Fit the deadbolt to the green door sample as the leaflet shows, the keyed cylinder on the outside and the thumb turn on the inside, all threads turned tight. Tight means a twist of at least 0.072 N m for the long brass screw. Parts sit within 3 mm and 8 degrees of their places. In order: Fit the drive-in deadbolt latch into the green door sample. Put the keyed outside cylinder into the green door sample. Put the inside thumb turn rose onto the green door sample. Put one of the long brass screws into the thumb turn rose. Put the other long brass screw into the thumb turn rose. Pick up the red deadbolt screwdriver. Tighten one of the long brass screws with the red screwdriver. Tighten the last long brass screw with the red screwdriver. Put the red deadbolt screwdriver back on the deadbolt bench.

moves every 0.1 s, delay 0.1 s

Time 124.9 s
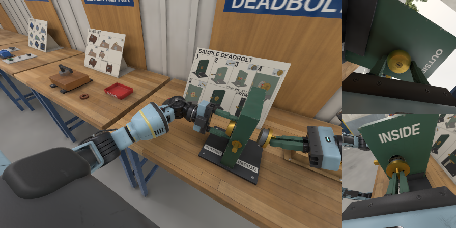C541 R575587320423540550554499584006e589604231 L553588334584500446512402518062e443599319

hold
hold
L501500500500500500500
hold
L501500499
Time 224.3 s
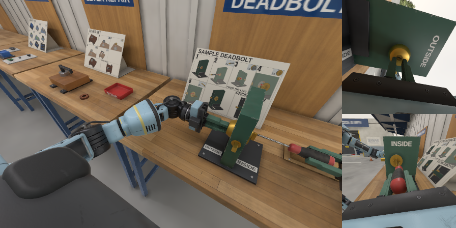C541 R597589309416496553553498584029e598605219 L547588335584501446500400499015e435593324

R496500503449500531500
R496500502449501531500
R496500502449501531500e504501492
R496500503448501531500e504499494
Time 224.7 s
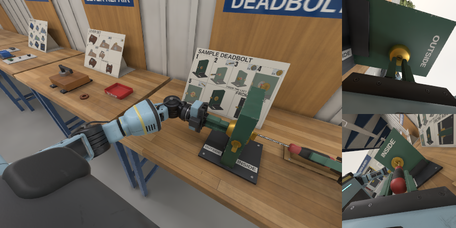C541 R597589309417497556534576555029e600605216 L547588335584501446500400499015e435593324

R497499503449500531500
R497499504449500531500
R497499504448501531500
R497499503448501531500
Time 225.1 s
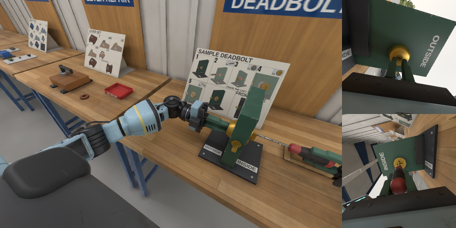C541 R597589309417500556496600494029e603603214 L547588335584501446500400499015e435593324

R497500503449501531500
R497500504448501531500
R497500504449500531500e508492500
R497500504449500531500e507492500
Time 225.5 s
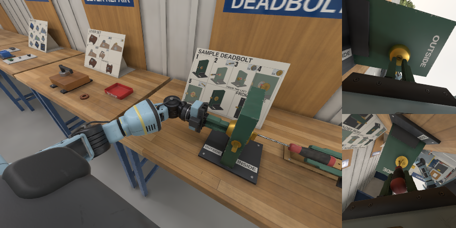C541 R597589309416502555456557431029e608599211 L547588335584501446500400499015e435593324

R497500504448501531500e507491500
R497500503449501530500
R497500503449501531500
R497501504452500529500
